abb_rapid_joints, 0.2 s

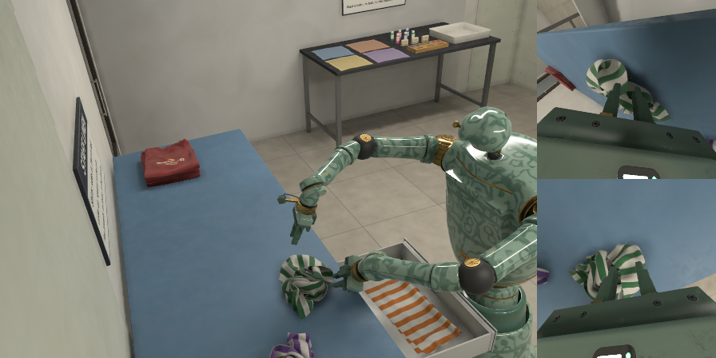R joints 114 19 -111 56 -111 83 -151, 715 -199 964, 34 -10 -94, -26 -97 1, 32. L joints 97 17 -106 78 -100 31 -147, 628 -47 860, 35 -62 -70, 46 76 -45, 22. Torso joints 250. Base. Camera 1118 1033 1986, -22 -83 -51, -95 31 -9
T_ROB_R: MoveAbsJ [114.4,18.8,-111.3,56.3,-110.9,83.2,-151.3], vmax, fine, tool0;
T_ROB_R: g_MoveTo 31.6;
T_ROB_L: MoveAbsJ [96.8,17.4,-105.8,77.8,-99.9,30.6,-147.2], vmax, fine, tool0;
T_ROB_L: g_MoveTo 21.6;
Set_torso [249.8];
Set_base [0.0,0.0,0.0];

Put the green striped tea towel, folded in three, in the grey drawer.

T_ROB_L: MoveAbsJ [97.3,16.4,-105.9,75.8,-96.3,32.7,-158.3], vmax, fine, tool0;
